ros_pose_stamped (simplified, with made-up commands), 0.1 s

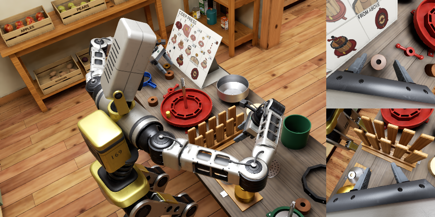R 387 -256 141, -27 51 -82, 88 47 0, 58. L 520 397 74, 25 -52 -82, -90 -43 0, 76. Base. Camera -253 -817 1139, 36 63 -69, 78 -61 -16
right_pose: {position: {x: 0.3873, y: -0.2560, z: 0.1413}, orientation: {x: -0.488, y: -0.819, z: -0.156, w: 0.259}}
right_gripper: {position: 0.0584}
left_pose: {position: {x: 0.5205, y: 0.3968, z: 0.0738}, orientation: {x: 0.807, y: -0.509, z: 0.253, w: 0.160}}
left_gripper: {position: 0.0760}
base: {forward: 0.0000, left: 0.0000, turn_left: 0.000}

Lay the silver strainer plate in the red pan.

right_pose: {position: {x: 0.3995, y: -0.3005, z: 0.1227}, orientation: {x: -0.528, y: -0.780, z: -0.188, w: 0.278}}
left_pose: {position: {x: 0.5205, y: 0.3967, z: 0.0736}, orientation: {x: 0.807, y: -0.509, z: 0.253, w: 0.160}}
